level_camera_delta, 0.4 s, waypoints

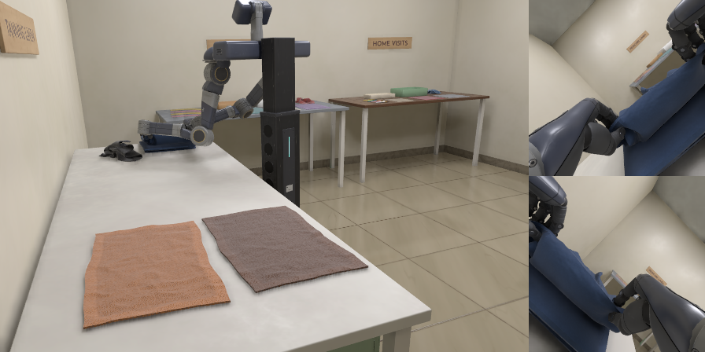R -439 418 2271, -22 77 59, -43 -62 65, 3, tips 14 35 124, 22 52 126, 9 54 127, -13 48 122, -28 49 109. L -634 418 2197, -22 77 60, 11 63 -77, 0, tips 22 -48 120, 21 -63 127, 4 -57 126, -13 -51 121, -28 -53 109. Base. Camera 1301, -1 28 96, 100 3 0

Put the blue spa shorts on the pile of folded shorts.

R502506497500500500497t507543476i496473486m496485492r500498499l500500500 L501504496500500500500t498472483i499528487m501512493r500499500l500500500
